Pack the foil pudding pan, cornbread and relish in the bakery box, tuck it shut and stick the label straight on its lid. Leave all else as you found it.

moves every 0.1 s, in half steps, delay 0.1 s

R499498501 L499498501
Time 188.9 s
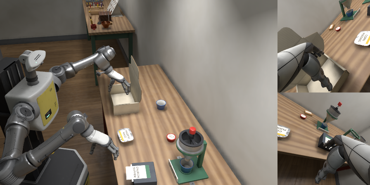C533 R459719458500600500599500486104t509490633i525612635m507613635r489613631e369699412 L468713586500600500401500514104t509510633i525388635m506387635r489387631e437685673

R499492501 L499494501
R499480501e504486501 L499482501e501486499
R497466503e503470500 L497466503e500470500
R496452502e504460501 L496452502e501458499
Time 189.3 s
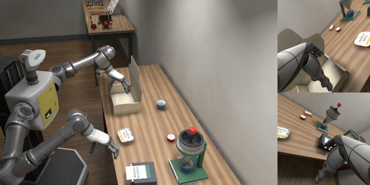C533 R460717458500600500599500486104t509490633i525612635m507613635r489613631e370698412 L468711586500600500401500514104t509510633i525388635m506387635r489387631e437683673

R496446502e506458503 L496446502e501456499
R499452501e506460503 L499452501e501458499
R499460501e504462501 L499460501e501462499
R499460501e504462501 L499460501e501464499
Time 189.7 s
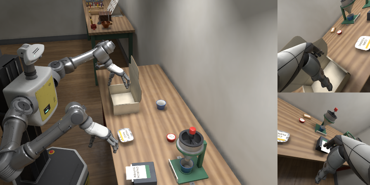C533 R459707458500600500599500486104t509490633i525612635m507613635r489613631e370688412 L468700586500600500401500514104t509510633i525388635m506387635r489387631e437674673

R499462501e504466501 L499464501e501468499
R499464501e504470501 L497466503e501468499
R499464501e504468501 L497464503e501466501
R497464503e503464500 L499464501e501464501
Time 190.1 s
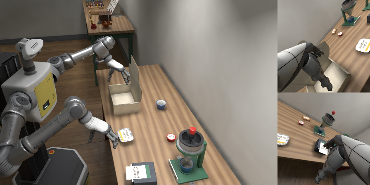C533 R459699458500600500599500486104t509490633i525612635m507613635r489613631e370680412 L468693586500600500401500514104t509510633i525388635m506387635r489387631e437666673

R496474502e500470500 L499476501e501472501
hold
R499496501
L499498501
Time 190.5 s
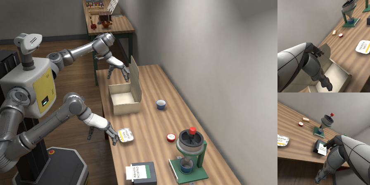C533 R459695458500600500599500486104t509490633i525612635m507613635r489613631e369674411 L468689586500600500401500514104t509510633i525388635m506387635r489387631e437660673

hold
hold
R500496500508506497500t500502501i500498501m500498500r500498500 L499490504490494505500t500498501i500502501m500502500r500503500
R503494497519514493500t501505501i500494501m500494500r500494500 L500484508478486510500t501494501i500506501m500506500r500506500
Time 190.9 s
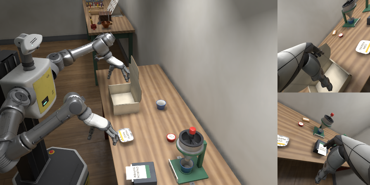C533 R459695458500600501599500486104t509490633i525612635m507613635r489613631e369674412 L468689586499600500401500513104t509510633i525388635m506387635r489387631e437660673

R507492495539524489500t501508500i500491500m500491500r500491500 L501476517457472521500t501491500i500509500m500509500r500509500
R510490492557534484500t502510500i500492499m500489500r500490500 L501466523441460530500t502490500i500508499m500511500r500510500
R512492489571544483500t502510500m500489500r500489500 L502460528427452539500t502490500m500511500r500511500
R512494489581548484500t501504500i500495499m500495500r500495500 L500462530423448547500t502490500i500505499m500511500r500511500
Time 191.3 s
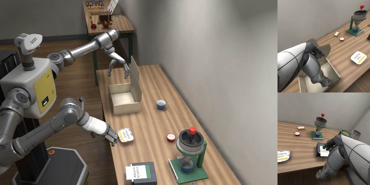C533 R462693458512594532594500466084t510500634i525601636m506602635r489602631e363677410 L468682587487592464402483493084t510499634i525399636m506398635r489398631e432664681

R514498491589546488500t501504500m500495500r500495500e450564493 L500466530422446554500t502490500i500507500m500511500r500511500
R514502488593544489500t500504500m500499500e460584499 L499470528425448559500t502489500i500510500m500511500r500510500
R512508489597540493500t501513500i500494501m500496500e463602505 L499474528427450563500t502489500i500511500m500511500r500511500
R511512494602534495500t500501500i500498500m500499500e471616514 L497476527429452568500t502490500i500511500m500511500r500511500
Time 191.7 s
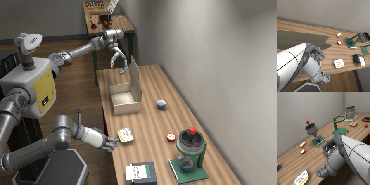C533 R466692457537555575579524443074t511506634i525597635m506596635r489596631e352689408 L468674591482550415424438480060t513486634i525408635m506412635r489411631e421673694

R513514498605528494500 L494480527432454573500t501491500i500511500m500511500r500511500
R513514504606524496500t499495500 L493482529436458577500t501491500i500511500m500511500r500511500
R513516506607520497500 L492486530439460580500t501491500i500511500m500505500r500505500
R513516512607514497500 L492490530441464581500t500498500i500504500m500504500r500504500
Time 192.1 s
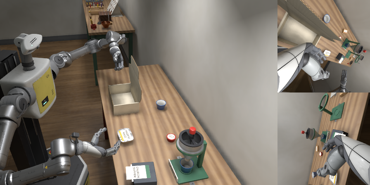C533 R470692457554491583569561461072t511507634i525595635m506595635r489596631e346714413 L468667596502498400473404502035t514475634i525422635m506426635r489425631e409683702

R515516516609510498500 L490494532441466584500t500498500i500504500
R517516520609506498500 L489496533442470585500t500499500i500501500
R517514523609502498500 L489498536444472589500t501490498i500506499m500503499
R515510525609498498500 L491502537444476589500t500499500i500502500m501500500
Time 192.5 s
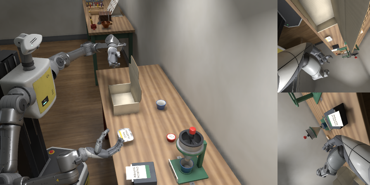C533 R474693458559435548569572512072t511507634i525595635m506595635r489596631e348742429 L468665604538469413528414543028t515472634i525427635m506428635r489428631e397691708

R515508525609496498500 L491504540444478589500t500496499i500502499m500501499
R515508525609492498500 L491506543443480591500t499503501i500499500m500499500
R515504522607490497500 L494510546441484590500i500499501
R514502520607488497500 L495514547440486588500i500499501m500499501
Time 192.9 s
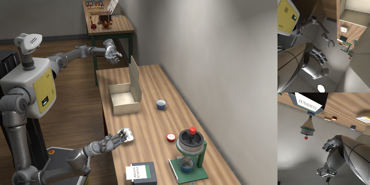C533 R477694460558419489567540563072t511507634i525595635m506595635r489596631e354763454 L469666614572476435559471575023t515469634i525429635m507429635r489428631e384698712

R515502519606484499500 L497516551438488587500
R515500516603480499500 L497518554437490586500
R516500512598478502500 L499524558434490586500
R516502506590476508500 L502528561434490586500
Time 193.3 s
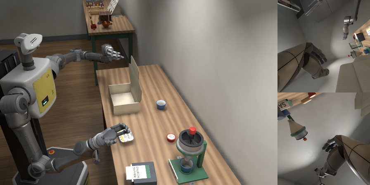C533 R481696461563448442557481580072t511507634i525595635m506595635r489596631e363772479 L470671627585502447547544577025t515470634i525429636m507428636r489428631e372706713

R516504501572476516500 L502530564432492584500
R514510496554476524500 L505534566431492580500
R514512496538476529500 L507540570429492579500
R515514498530478532500 L507544576428492580500
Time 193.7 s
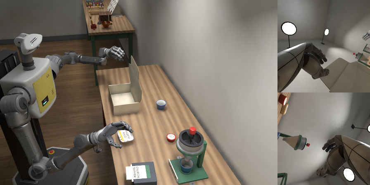C533 R486700462578488438549450572072t511507634i525595635m506595635r489596631e366770474 L471679641578527444498591542025t515470634i525429636m507428636r489428631e359713713

R515514498529482540500 L507548579425490578500
R517516499531484544500 L509554583423488576500
R520516499535490545500 L509558583422488572500
R521516497538494548500 L510560582420486568500
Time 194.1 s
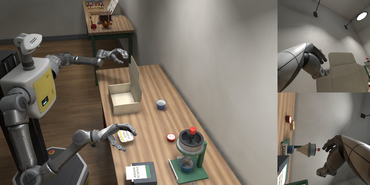C533 R490705462583524450555450567072t511507634i525595635m506595635r489596631e368756449 L473691659563534431444582489025t515470634i525429636m507428636r489428631e347716712

R523518499541498550500e557436460 L508558577423486562500
R523520499541504553500 L505552566430486550500
R525522499541506556500 L503538548448490537500
R528522498540508557500 L500524530469494523500
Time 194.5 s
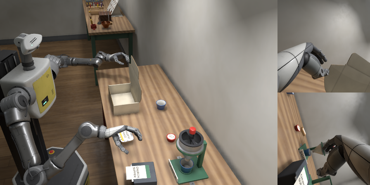C533 R495711462566566463573456552072t511507634i525595635m506595635r489596631e379743440 L475703674559519421421534449025t515470634i525429636m507428636r489428631e340720709

R528522498542512561500 L499508513486496512500
R525522499542514561500
R524520497539514559500
R521520497535512553500
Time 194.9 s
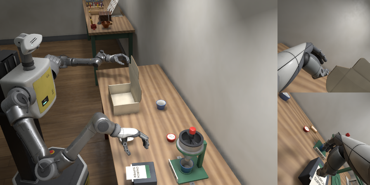C533 R500718463527595483592480534072t511507634i525595635m506595635r489596631e396729440 L475705677559515421420523445025t515470634i525429636m507428636r489428631e339721709

R514514499526508540500
R507508501517506523500
R501502499508504510500
hold
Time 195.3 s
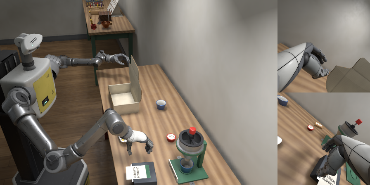C533 R502721464500600500596500527072t511507634i525595635m506595635r489596631e406720444 L475705677559516421420523445025t515470634i525429636m507428636r489428631e339721709

hold
R499498499 L499498499
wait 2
L497496497
R497498497
L496496499
R497498497
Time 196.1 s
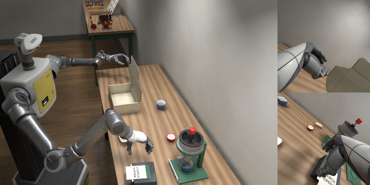C533 R502721464500600500596500527072t511507634i525595635m506595635r489596631e407720445 L475704677559516421420523445025t515470634i525429636m507428636r489428631e339721709

hold
hold
B502500504
B506499516
B513498532
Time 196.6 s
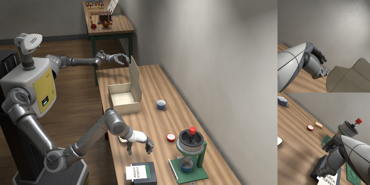C533 R502721464501600500596500527072t511507634i525595635m506595635r489596631e407720445 L474704677559516421420523445025t515470634i525429636m507428636r489428631e338721709

B519497548
B525497559
B527497566
B528497569
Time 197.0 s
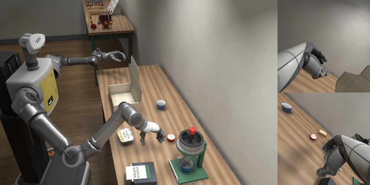C533 R521721485500600500592500539072t511507634i525595635m506595635r489596631e430720454 L466704693569516429428523435025t515470634i525429636m507428636r489428631e327721707

B527498566
B523498557
B518498545
B512498530
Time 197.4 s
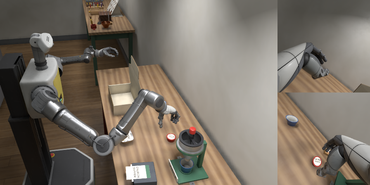C533 R544721521500600500583500556072t511507634i525595635m506595635r489596631e460720473 L451704715581516444441523422025t515470634i525429636m507428636r489428631e311721702

B505499513
hold
hold
hold
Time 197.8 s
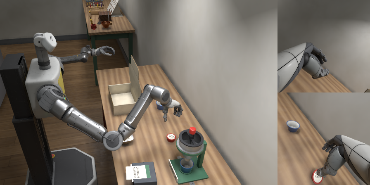C533 R549721532500600500580500561072t511507634i525595635m506595635r489596631e468720479 L445704720584516448446523419025t515470634i525429636m507428636r489428631e306721699

hold
L501498499
hold
hold
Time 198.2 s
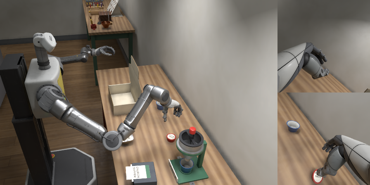C533 R549721532500600500580500561072t511507634i525595635m506595635r489596631e468720479 L445704720584516448446523419025t515470634i525429636m507428636r489428631e307721699

hold
hold
R507502495 L508498491
R518508492 L519498482
R535516488 L539498468
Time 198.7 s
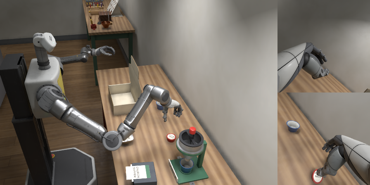C533 R549721532500600500580500561072t511507634i525595635m506595635r489596631e468720479 L446704719584516448446523419025t515470634i525429636m507428636r489428631e307722699

R553522483 L559498456
R570528479 L574498445
R578534476500498500500 L580498438
R582536474 L582498436
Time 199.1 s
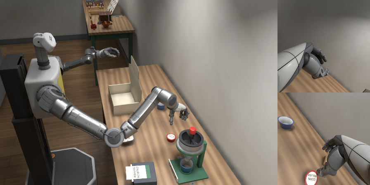C533 R560726529500600500579500561072t511507634i525595635m506595635r489596631e470716482 L458704711584516448446523419025t515470634i525429636m507428636r489428631e322738697

R579534474 L580498438
R571530478500500497500 L573498442
R561524483 L565498448
R542516486 L546498464
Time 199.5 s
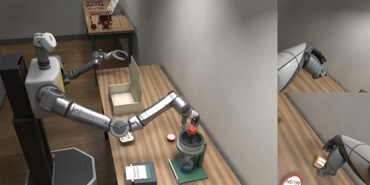C533 R577734524499600500579501562072t511507634i525595635m506595635r489596631e477706491 L475705698584516448446523419025t515470634i525429636m507428636r489428631e346752691

R525508490 L526496477
L509496490
L501498496
hold
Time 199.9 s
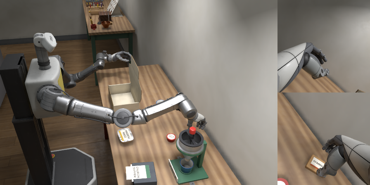C533 R584737522499600500579500562072t511507634i525595635m506595635r489596631e480698498 L482704693584516448446523419025t515470634i525429636m507428636r489428631e355755687

hold
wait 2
L497498500
R494498500 L496498502
hold
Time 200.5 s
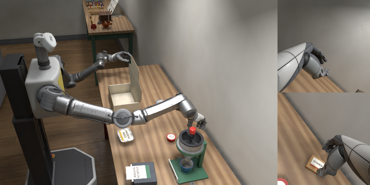C533 R584737522500600500579500562072t511507634i525595635m506595635r489596631e480699498 L482705693584516448446523419025t515470634i525429636m507428636r489428631e355755687

hold
L499498499
hold
R496498496
R495500490
R495506485t501503500i500496500m500497500r500497500
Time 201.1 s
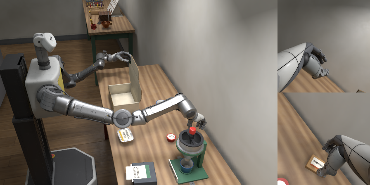C533 R584737522500600500579500562072t511507634i525595635m506595635r489596631e480699498 L482705693584516448446523419025t515470634i525429636m507428636r489428631e355755688

R495514482500502500500t501506500i500493500m500493500r500493500
R495526485t502509500i500490500m500490500r500490500
R495536490t502511500i500489500m500489500r500489500
R496540496t502510500i500495500m500495500r500495500
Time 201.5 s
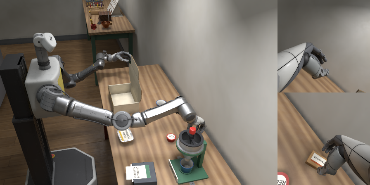C533 R584741518500600500579500561057t513514634i525586635m506587635r489587631e479701496 L482705693584516448446523419025t515470634i525429636m507428636r489428631e355755688

R496538499t500503500i500495500m500495500r500495500
R497528500t500502500i500497500m500496500r500496500
R496526499i500498500m500499500r500494500
R497520497t501510499i500495499m500498499r500499500
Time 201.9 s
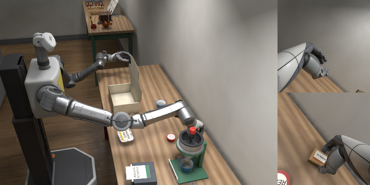C533 R584747519500600500579500561051t513515634i525583636m506583636r489582631e478703497 L482705693584515448446523419025t515470634i525429636m507428636r489428631e355755688

Rt501512498
Rt502514498
Ri499494500m500497500
Rt502514499
hold
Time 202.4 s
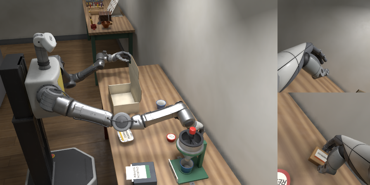C533 R584749518500600500579500561051t513517634i525583636m507584636r489583632e478704497 L482705693584516448446523419025t515470634i525429636m507428636r489428631e355755688

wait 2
R496490499500504500500
R496478499500510500500
R490456499500518500500
R479440500500528500500
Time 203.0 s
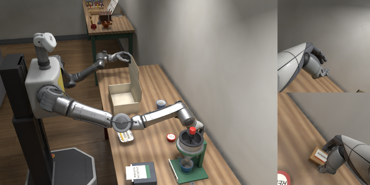C533 R584747518500600500581500558051t513517634i525584636m507584636r489583632e478705496 L482705693584516448446523419025t515470634i525429636m507428636r489428631e355755688

R455436502500534500500
R432444504500538500500
R414452506500542500500
R403458507501542501500
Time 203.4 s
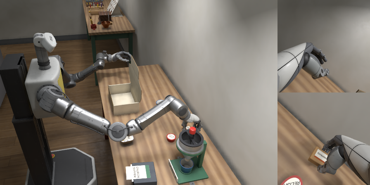C533 R575735519501600500593500537051t513517634i525584636m507584636r489583632e473714487 L482705693584516448446523419025t515470634i525429636m507428636r489428631e355755688

R397462507501542501500
R397464507500542503500
R403466509500540503500
R414470509500536503500
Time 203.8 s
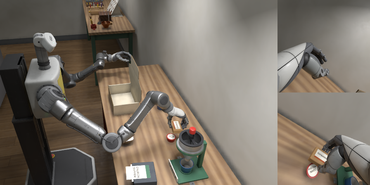C533 R554727520502600500600498506051t513517634i525584636m506584636r489583632e465726481 L482705693584516448446523419025t515470634i525429636m507428636r489428631e355755688

R437478505499526504500
R460484502499516504500
R482492502
hold
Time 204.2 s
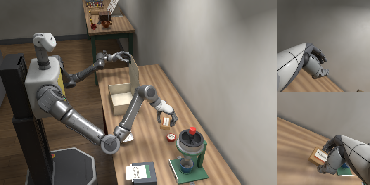C533 R540722521501600500599499486051t513517634i525584636m506584636r489583632e463730483 L482705693584516448446523419025t515470634i525429636m507428636r489428631e355755688

R499498499
hold
hold
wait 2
R500498497
